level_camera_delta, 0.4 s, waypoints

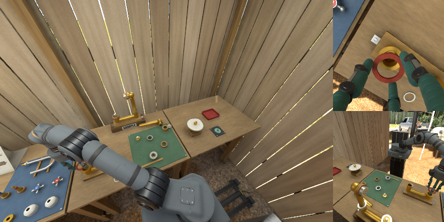R -513 676 288, -1 100 -1, -19 0 98, 55. Base. Camera 812, 0 66 75, 100 0 0

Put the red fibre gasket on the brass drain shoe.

R502528503500500500497 B500500500
